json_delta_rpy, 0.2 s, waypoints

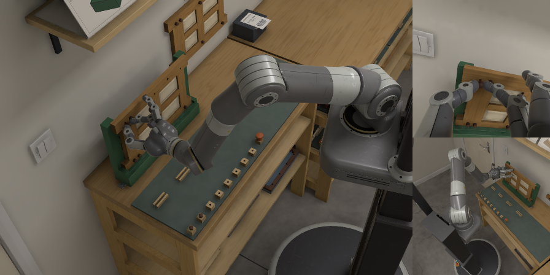R 757 121 266, 93 -35 -13, -32 -93 19, 7, tips 0 -17 175, 30 94 176, 0 13 177, -30 94 177. Base. Camera 113 1133 1505, 24 -62 -75, -95 -31 -5

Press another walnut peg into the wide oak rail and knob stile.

{"arm": {"position": {"x": 3.3, "y": -0.5, "z": -0.1}, "grip": 0.00, "thumb": {"thumb_x": 0.0, "thumb_y": 5.5, "thumb_z": -2.0}, "index": {"index_x": 0.0, "index_y": 0.1, "index_z": -0.1}, "middle": {"middle_x": 0.0, "middle_y": -7.5, "middle_z": -2.5}, "ring": {"ring_x": 0.0, "ring_y": 0.6, "ring_z": -0.7}}}
